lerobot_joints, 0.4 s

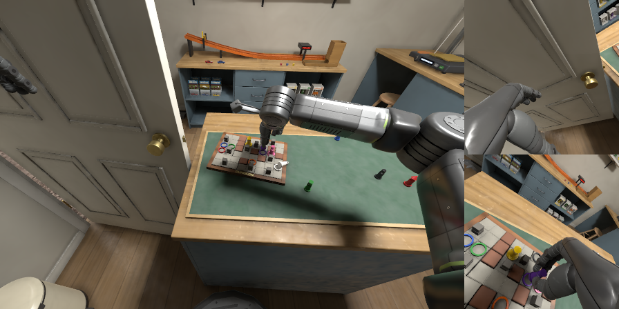R joints 98 40 -91 101 56 -87 85, 567 -191 937, 0 0 -100, 92 -39 0, 6, tips 15 34 124, 24 55 125, 6 55 125, -10 43 56, -22 42 51. L joints 119 65 -65 107 -92 104 -140, 427 324 1190, 0 0 -100, -100 0 0, 96, tips 15 12 123, 21 -106 124, 4 -106 125, -13 -107 122, -28 -104 102. Torso joints 239. Base. Camera 122 -11 1330, 70 -11 -70, -13 -99 1
{"right_j1.pos": 98.2, "right_j2.pos": 40.2, "right_j3.pos": -90.9, "right_j4.pos": 101.0, "right_j5.pos": 55.8, "right_j6.pos": -86.7, "right_j7.pos": 84.6, "right_grip.pos": 6, "right_thumb_x.pos": 15.3, "right_thumb_y.pos": 34.4, "right_thumb_z.pos": 124.3, "right_index_x.pos": 23.7, "right_index_y.pos": 55.2, "right_index_z.pos": 125.2, "right_middle_x.pos": 6.2, "right_middle_y.pos": 55.5, "right_middle_z.pos": 125.2, "right_ring_x.pos": -10.2, "right_ring_y.pos": 43.1, "right_ring_z.pos": 56.1, "right_little_x.pos": -21.9, "right_little_y.pos": 41.9, "right_little_z.pos": 50.7, "left_j1.pos": 119.0, "left_j2.pos": 65.1, "left_j3.pos": -65.3, "left_j4.pos": 106.7, "left_j5.pos": -91.8, "left_j6.pos": 103.6, "left_j7.pos": -139.7, "left_grip.pos": 100, "left_thumb_x.pos": 15.1, "left_thumb_y.pos": 12.0, "left_thumb_z.pos": 123.1, "left_index_x.pos": 21.1, "left_index_y.pos": -105.6, "left_index_z.pos": 124.2, "left_middle_x.pos": 4.0, "left_middle_y.pos": -106.2, "left_middle_z.pos": 125.3, "left_ring_x.pos": -12.6, "left_ring_y.pos": -106.9, "left_ring_z.pos": 121.5, "left_little_x.pos": -28.2, "left_little_y.pos": -104.4, "left_little_z.pos": 102.2, "t1.pos": 239.2, "forward.pos": 0.0, "left.pos": 0.0, "turn_left.pos": 0.0}

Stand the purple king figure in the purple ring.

{"right_j1.pos": 97.1, "right_j2.pos": 40.4, "right_j3.pos": -91.2, "right_j4.pos": 101.2, "right_j5.pos": 54.7, "right_j6.pos": -85.8, "right_j7.pos": 85.2, "right_grip.pos": 0, "right_thumb_x.pos": 14.7, "right_thumb_y.pos": 42.7, "right_thumb_z.pos": 122.1, "right_index_x.pos": 22.9, "right_index_y.pos": 51.9, "right_index_z.pos": 124.1, "right_middle_x.pos": 6.1, "right_middle_y.pos": 49.5, "right_middle_z.pos": 123.2, "right_ring_x.pos": -10.6, "right_ring_y.pos": 42.7, "right_ring_z.pos": 55.9, "right_little_x.pos": -21.5, "right_little_y.pos": 41.9, "right_little_z.pos": 50.6, "left_j1.pos": 119.0, "left_j2.pos": 65.1, "left_j3.pos": -65.3, "left_j4.pos": 106.7, "left_j5.pos": -91.8, "left_j6.pos": 103.6, "left_j7.pos": -139.7, "left_grip.pos": 100, "left_thumb_x.pos": 15.0, "left_thumb_y.pos": 12.0, "left_thumb_z.pos": 123.1, "left_index_x.pos": 21.1, "left_index_y.pos": -105.6, "left_index_z.pos": 124.2, "left_middle_x.pos": 4.0, "left_middle_y.pos": -106.2, "left_middle_z.pos": 125.3, "left_ring_x.pos": -12.6, "left_ring_y.pos": -106.9, "left_ring_z.pos": 121.5, "left_little_x.pos": -28.2, "left_little_y.pos": -104.4, "left_little_z.pos": 102.2, "t1.pos": 239.3, "forward.pos": 0.0, "left.pos": -0.1, "turn_left.pos": 0.0}
